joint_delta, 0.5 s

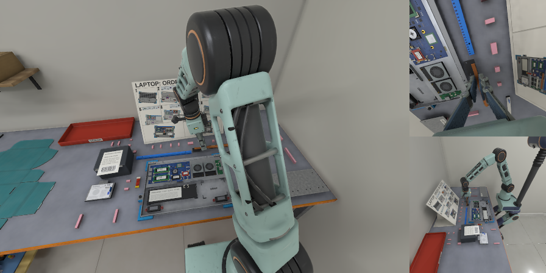R joints -20 27 -7 103 -11 53 -70, 495 61 848, -1 -22 -98, 100 0 -1, 8. Torso joints 243. Base. Camera 1 123 1384, 71 -10 -69, -14 -99 0

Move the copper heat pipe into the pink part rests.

R501525500512495462510492 B500500500
